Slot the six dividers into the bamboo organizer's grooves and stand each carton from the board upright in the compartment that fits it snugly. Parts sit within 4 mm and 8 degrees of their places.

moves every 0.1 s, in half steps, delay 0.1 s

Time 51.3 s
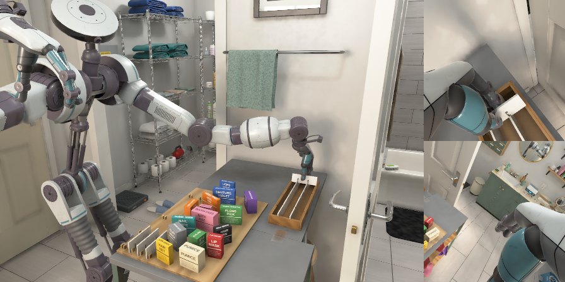C517 R413526416501600500595499469119t521486652i530630654m506630655e315558415 L607652591488596475449473418000t521452654i534431654m509433655e487601609

L500502500509500496500
L497502495517500492500
L495500488522500487500
L494502486527500485500
L492504483529500485500
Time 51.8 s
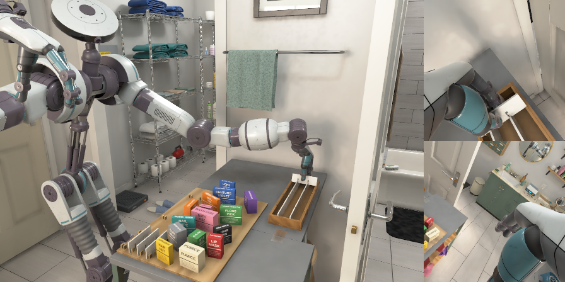C517 R413526416501600500595499469119t521486652i530630654m506630655e315558415 L606652590494599487448486416000t521451654i534431654m509433655e484604608

L492504483529500485500
L494504486524500488500
L496502491514500494500
L499500498505500497500
hold
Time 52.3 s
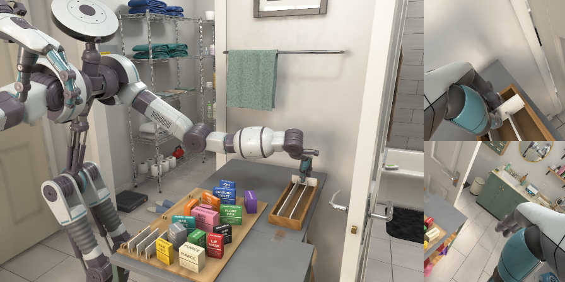C517 R413526416501600500595499469119t521486652i530630654m506630655e315558415 L605653588504600506448507415000t521451654i534431654m509433655e482607605

hold
hold
L500508500
L500514500
L500514500
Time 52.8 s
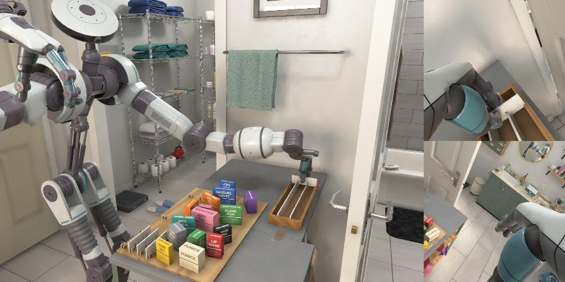C517 R413526416501600500595499469119t521486652i530630654m506630655e315558415 L605654589504600506448507415000t521451654i534431654m509433655e481608605

L501510498
L501510498
hold
hold
hold
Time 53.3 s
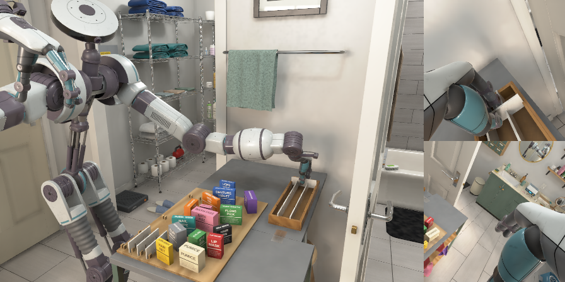C517 R413526416501600500595499469119t521486652i530630654m506630655e315558415 L605655588504600506448507415000t521451654i534431654m509433655e481608605

L500500500
hold
hold
hold
L500500500
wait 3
Lm499506498
Lt500493498i499503499m500503499
Lt500501500i500499500m500500499
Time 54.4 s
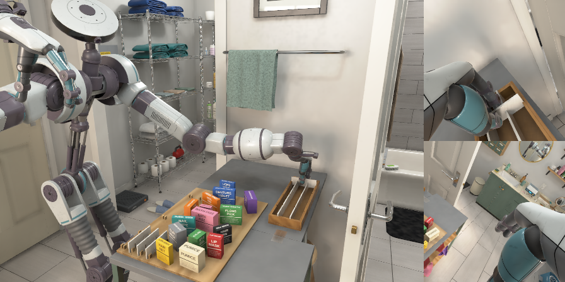C517 R413526416501600500595499469119t521486652i530630654m506630655e315558415 L605655589504600506448507415000t521451654i534431654m509433655e481608605

Lm500499500
Lm500499500
Lt500500499i500499500m500499500
Lt500501500i500498500m500498500
Lt500506500i500493500m500494500
Lt500506500i500491501
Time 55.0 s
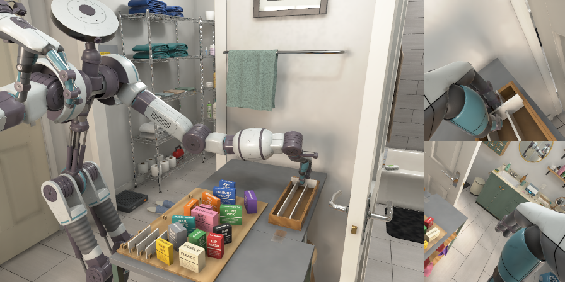C517 R413526416501600500595499469119t521486652i530630654m506630655e315558415 L605655588504600506448507415007t522455654i533428654m509429655e481608605

Lt500504500i500491501
Lt500501500
L500492500i501496500m500500499
L501478498i501498500
L490456491500502500500
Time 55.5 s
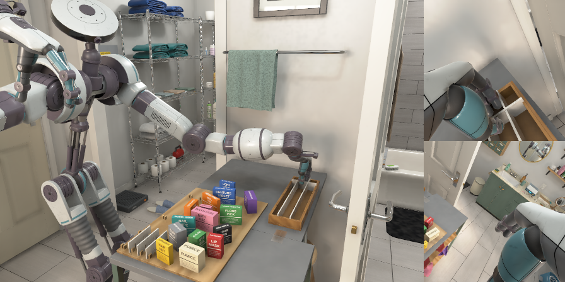C517 R413526416501600500595499469119t521486652i530630654m506630655e315558415 L605653588504600506448507415016t522459654i534419654m509426654e481608605

L469440477500506500500i500503500
L440442461502510501500i500504500
L419454448502514501500i500505500
L406470441502518501500t500499500i500504500
L401482437502520501500
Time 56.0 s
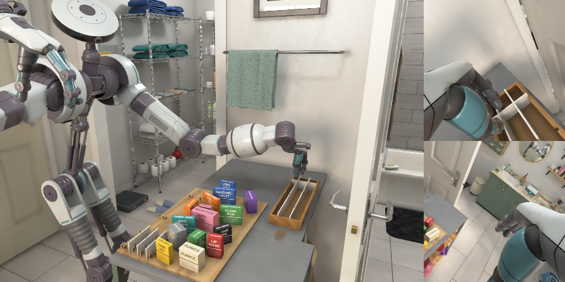C517 R413526416501600500595499469119t521486652i530630654m506630655e315558415 L590641579506600506440509421014t522459654i534424655m509426654e472619606

L400492435502520501500e443558503
L398498434502522501500e445554505
L398502434502524501500e443550505
L398502434502524501500e444546501
L398502434502526501500e446542501
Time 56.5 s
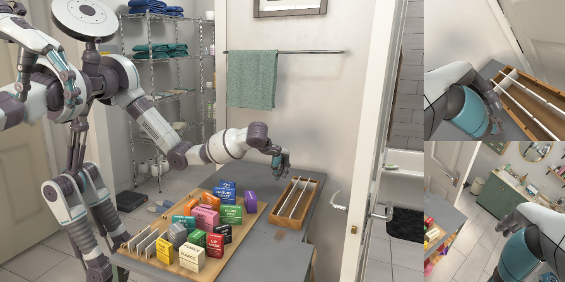C517 R413525416501600500595499469119t521486652i530630654m506630655e315558415 L565639562509599507426511434012t522458654i534426655m509426654e457633607

L400502435502526501500e447538504
L400502435502528499500
L400502435502528499500
L397504436502528501500
L399500437500528500500e453526504
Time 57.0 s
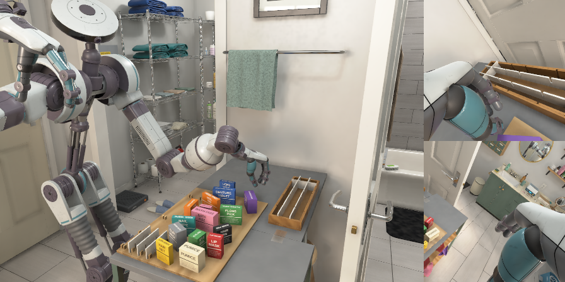C517 R413526416501600500595499469119t521486652i530630654m506630655e315558415 L542639547512599507413514452012t522458654i534426655m509426654e444642608

L398502434500530500500e457524507
L397502436501530498500e457522505
L399502437501530498500e458522501
L399502437501530498500e459518499
L400502435501530498500e461516498
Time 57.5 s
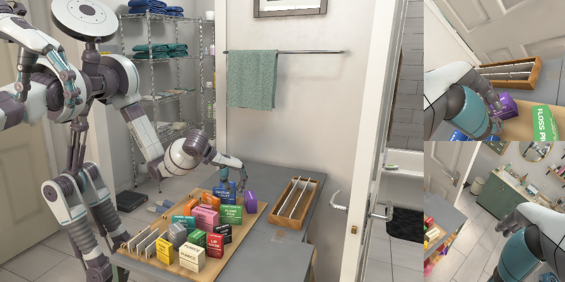C517 R413526416501600500595499469119t521486652i530630654m506630655e315558415 L517639531516599504404517476012t522458654i534426655m509426654e433648610

L400502435499528498500e463514498
L399502437498528499500e466514497
L399502437500530500500e466512495
L399500437500530500500e469510491
L399500437499528498500e470508489
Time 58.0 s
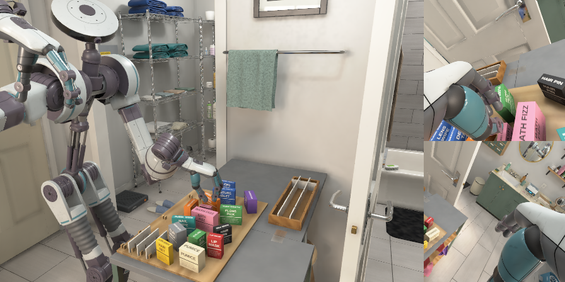C517 R413526416501600500595499469119t521486652i530630654m506630655e315558415 L489639513520598499402520503012t522458654i534426655m509426654e424651609

L401502437499526498500e470508488
L401500437498526499500e471506484
L401500437498526499500e490500485
L401502437498524499500e512494487
L401502437498524499500e537484485
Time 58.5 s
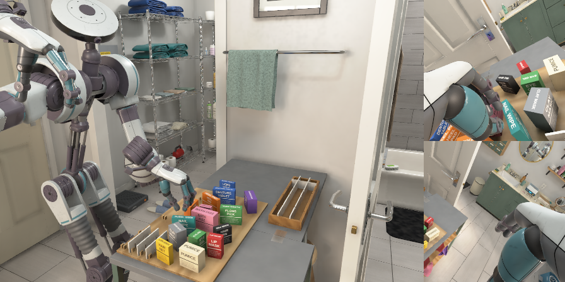C517 R413526416501600500595499469119t521486652i530630654m506630655e315558415 L466639498521598494405522523012t522458654i534426655m509426654e421652605

L403502438498522499500e544480477
L403506440498520499500e556472470
L403512440500520500500e567464461
L410520442500518500500e570458459
L425532450499514502500e556460462
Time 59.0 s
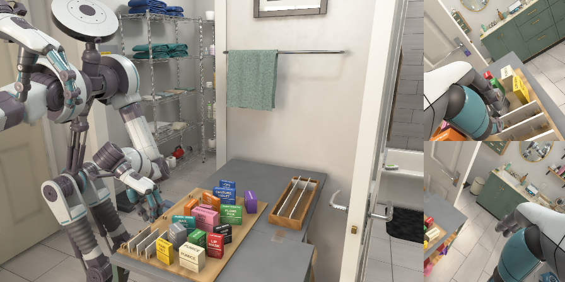C517 R413526416501600500595499469119t521486652i530630654m506630655e315558415 L439641480522597489412525541012t522458654i534426655m509426654e435644597

L449540467e549466474
L475538485e543472489
L493526496499502502500e532482498
L501512498e516492500
Le506500502
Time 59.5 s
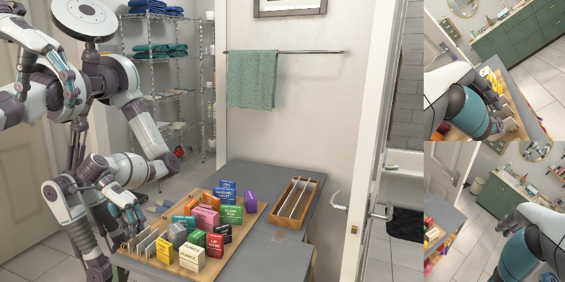C517 R413526416501600500595499469119t521486652i530630654m506630655e315558415 L431649476521597488414524544012t522458654i534426655m509426654e444638594

hold
hold
L502504501t500502500i500499500m500499500
L506510502
L505516504
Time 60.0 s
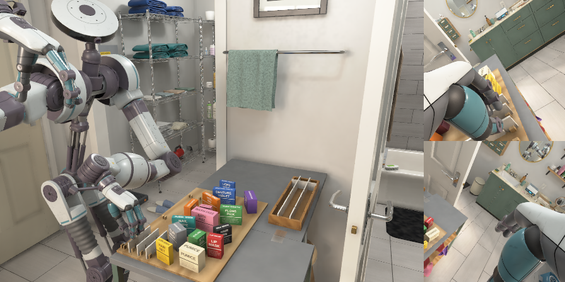C517 R413526416501600500595499469119t521486652i530630654m506630655e315558415 L432650476521597488414524544014t522459654i534425655m509425654e444638594

L503520503
L500524500
L498528499
L498526499
L500522500e498502506
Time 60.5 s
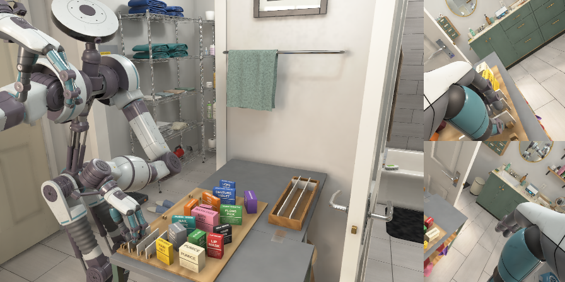C517 R413526416501600500595499469119t521486652i530630654m506630655e315558415 L432655476521597488414524544015t521460654i534425655m509425654e443640597

L501512498e501498502
Le502498501
L502504501m500498501
hold
Lt500498500
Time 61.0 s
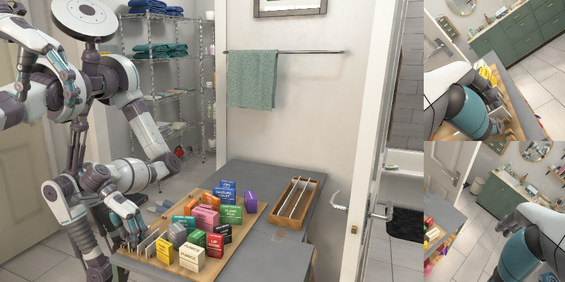C517 R413526416501600500595499469119t521486652i530630654m506630655e315558415 L432657476521597488414524544014t521460654i534425655m509426654e443640597

Lt500495500i500504500m500502501
Lt500494500i500505500m500504501
Lt500494500i500505500m500505500
Lt500494500i500505500m500506500
Lt500494500i500505500m500506500
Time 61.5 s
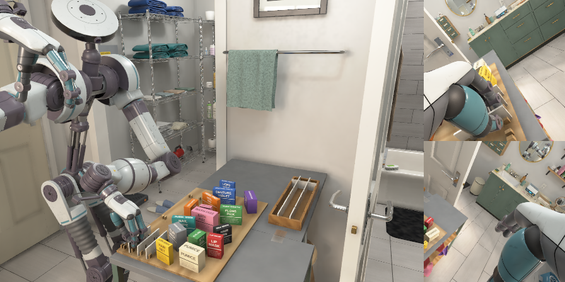C517 R413526416501600500595499469119t521486652i530630654m506630655e315558415 L432658476521597488414524544002t522453654i534430655m509431655e443640597

Lt500498499i499501499m500501499
Lt500493497i499502499m499502498
Lt501488495i499504498m499504497
Lt501487495i499505498m499506497
Lt501488496
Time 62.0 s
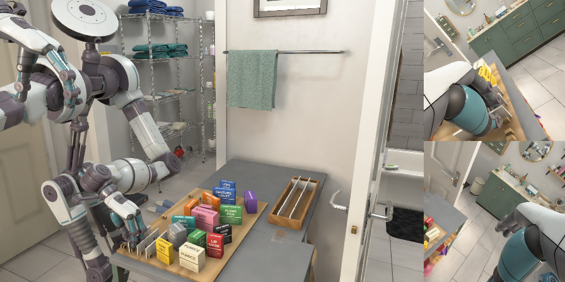C517 R413526416501600500595499469119t521486652i530630654m506630655e315558415 L432658476521597488414524544000t521452653i534432654m509432654e443640597

L500490500
L500474500500498500500
L501450498e508490479
L501426498e514482471
L517418505501504502500e550460477
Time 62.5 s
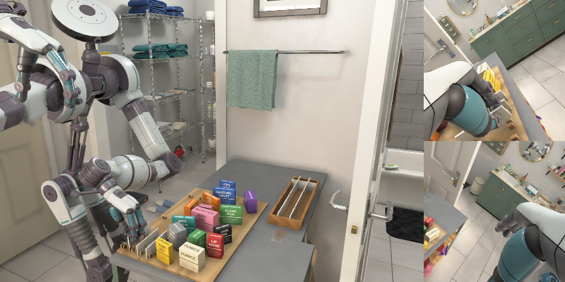C517 R413526416501600500595499469119t521486652i530630654m506630655e315558415 L432648476521597488413524544000t521451653i534431654m509432654e445638594

L545420519503510503500e579446501
L577440530505516505500e589450539
L597462538504524507500e582462573
L605482542504528507500e574468593
L603492541506530508500e568464598
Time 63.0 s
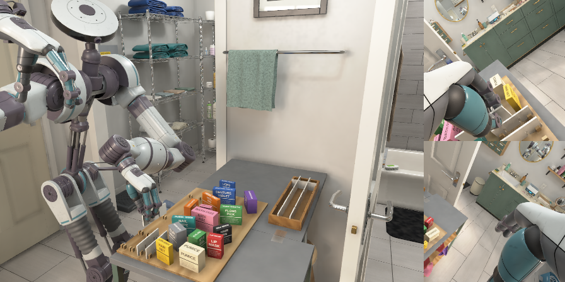C517 R413526416501600500595499470119t521486652i530630654m506630655e315558415 L450635483515598488421519558000t521451653i534431654m509432654e464627605

L597498538506530508500e559460595
L594500535506530508500e540472588
L588502533506530508500
L586502532506530508500
L585500532507530506500
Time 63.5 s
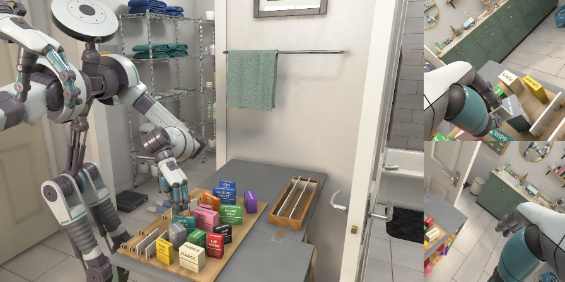C517 R413526416501600500595499469119t521486652i530630654m506630655e315558415 L475634493506600492440510579000t521451653i534431654m509432654e476618625

L583502531507528506500
L581500531507528506500
L581500529507530506500
L579500528507530506500
L579502528507530504500
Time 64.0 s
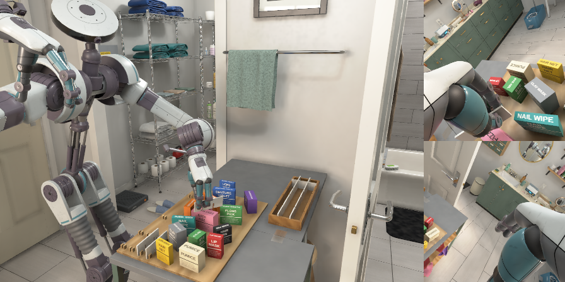C517 R413526416501600500595499469119t521486652i530630654m506630655e315558415 L495634501500600498462502593000t521451653i534431654m509432654e484607637

L577502530509530505500e530450525
L577500528509530505500
L577500528509528505500
L575502527508528502500
L575500529508530502500
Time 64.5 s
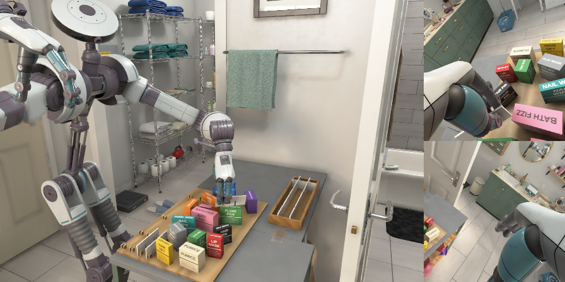C517 R413526416501600500595499469119t521486652i530630654m506630655e315558415 L512635507498600505485495599000t521451653i534431654m509432654e491596641

L577498530510530501500
L579498528510530501500
L579500528508528500500
L581500529508528500500
L585500532511530499500
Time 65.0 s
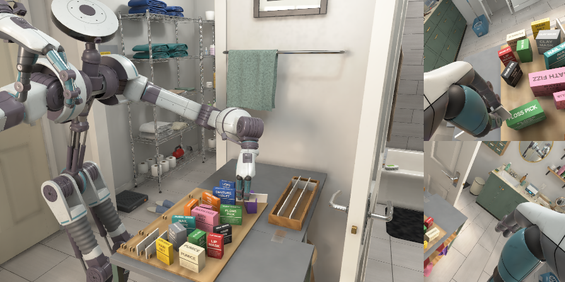C517 R413526416501600500595499469119t521486652i530630654m506630655e315558415 L534635516501599513514487598000t521451653i534431654m509432654e495588637

L588498533511530497500
L590500533509530496500
L596504535509528496500e515460452
L601510539509528496500e513458446
L596520537507524496500e510464441
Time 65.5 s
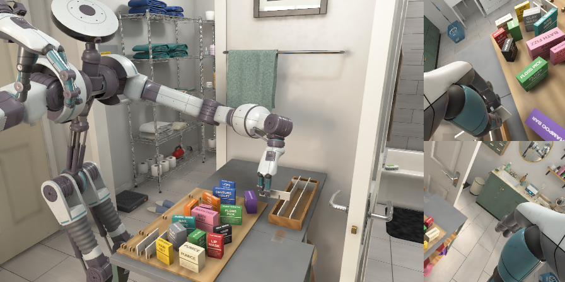C517 R413526416501600500595499469119t521486652i530630654m506630655e315558415 L559636526507598520538479590000t521451653i534431654m509432654e499579625

L581532531505518497500
L554538521505512497500
L526536509
L508524502
L502512501
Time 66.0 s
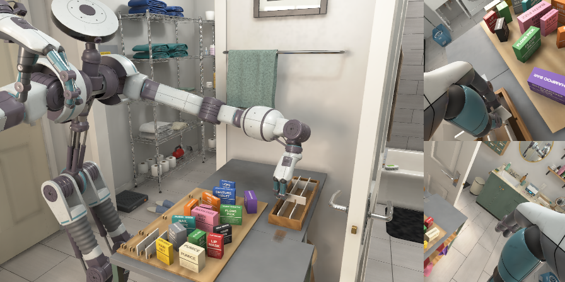C517 R413526416501600500595499469119t521486652i530630654m506630655e315558415 L569644530509597521544477587000t521451653i534431654m509432654e499577615

hold
hold
L498502499501500498500
L498508501499500498500
L497512503497500497500
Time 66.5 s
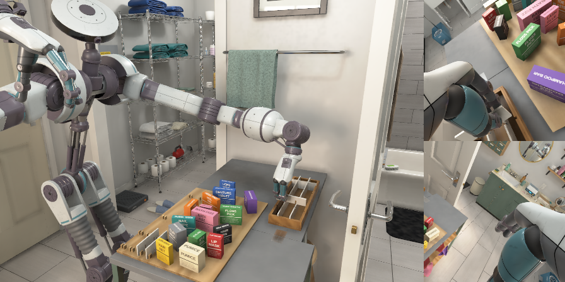C517 R413526416501600500595499469119t521486652i530630654m506630655e315558415 L569645530511597521544476587000t521451653i534431654m509432654e498577615

L498518506497500497500
L499522504t500489497i499505498m500506497
L499522502
L501516498
L500512500
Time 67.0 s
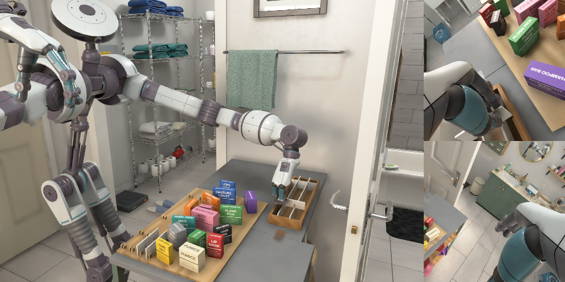C517 R413526416501600500595499469119t521486652i530630654m506630655e315558415 L568649531512597520544477587000t521451653i534431654m509432654e498580617

L498510499
L500508500
L502504499498500499500
L501502498
L499500498500500500500
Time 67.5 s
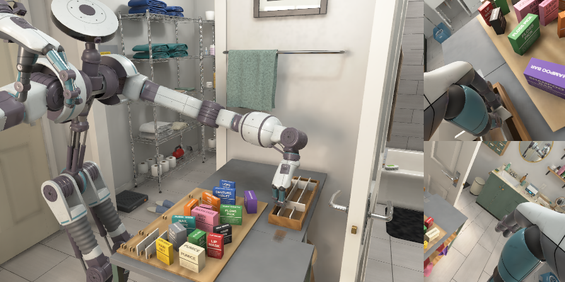C517 R413526416501600500595499469119t521486652i530630654m506630655e315558415 L568651530512597519544477587000t521451653i534431654m509432654e497581616

L496502499
L496502499
L498502499498500501500
L502502501491500504500
L505502505483500508500
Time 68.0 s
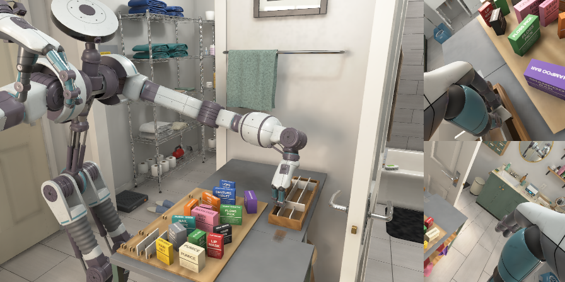C517 R413526416501600500595499469119t521486652i530630654m506630655e315558415 L568651530510598516544481588000t521451653i534431654m509432654e497582617

L506502510478500513500
L508502515473500515500
L508504517470500517500
L508506517471500515500
L507506512476500512500
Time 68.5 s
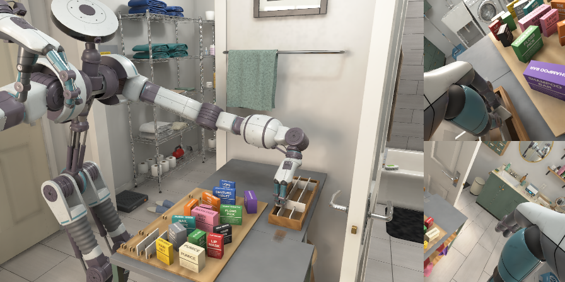C517 R413526416501600500595499469119t521486652i530630654m506630655e315558415 L569651533498600493544507589000t521451653i534431654m509432654e496586620

L504506507
L501506502495500503500
hold
hold
L498504493519504491500
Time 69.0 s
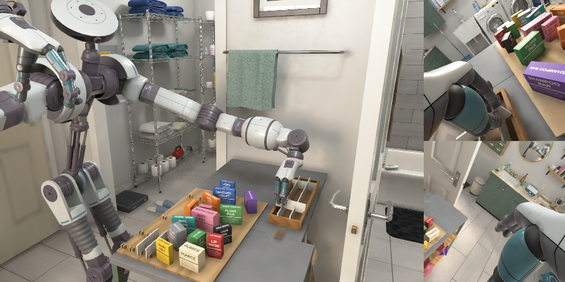C517 R413526416501600500595499469119t521486652i530630654m506630655e315558415 L570651533496599488544512589000t521451653i534431654m509432654e495587619

L497502489534508482500e511470484
L497500487532508482500e511470482
L498498491522504487500e508480488
L496500491522502487500e505486491
L495502488524502482500
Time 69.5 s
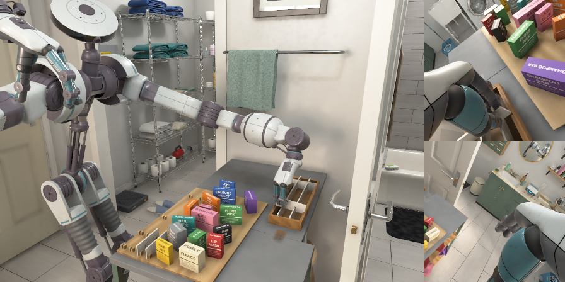C517 R413526416501600500595499470119t521486652i530630654m506630655e315558415 L570651532510598515548483586000t521452654i533432654m509433654e497581616

L494504490517502484500
L493506494503500488500
L497506497495498495500
L496508499490498499500i500503500m499503499
L499508504479500507500
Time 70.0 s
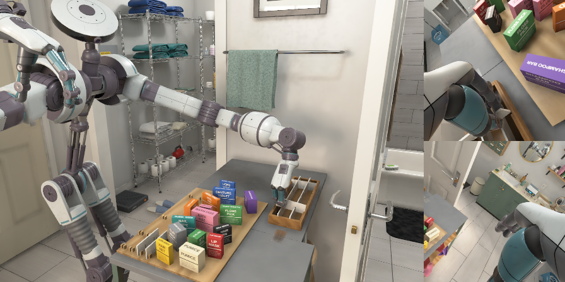C517 R413526416501600500595499469119t521486652i530630654m506630655e315558415 L569652531516597515546479586000t521454654i534433654m509434653e497582620

L502508509472502511500
L504508514469502514500
L504508514469502514500t502486496
L503508511478502511500
hold
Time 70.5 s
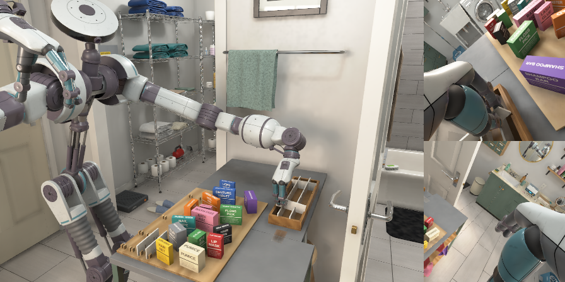C517 R413526416501600500595499469119t521486652i530630654m506630655e315558415 L570652533507600493548502588000t520452653i534431655m508433654e495587625

Lt502488496i499505498
hold
L498510501502500499500
L496508499513502489500
L495508495522504481500
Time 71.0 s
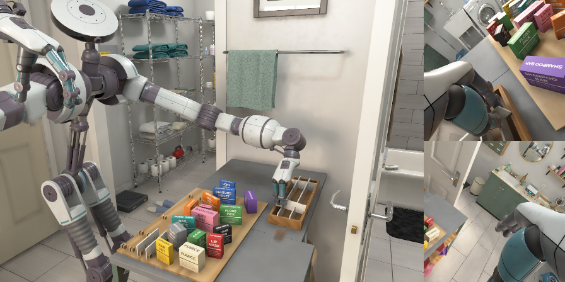C517 R413526416501600500595499469119t521486652i530630654m506630655e315558415 L569652533512599498548496587000t520451653i534431655m508433654e495587625

L495506495521504483500
L497504497516504488500
L495504495519504484500
L494506492524504480500e508480494
L493508494517502484500
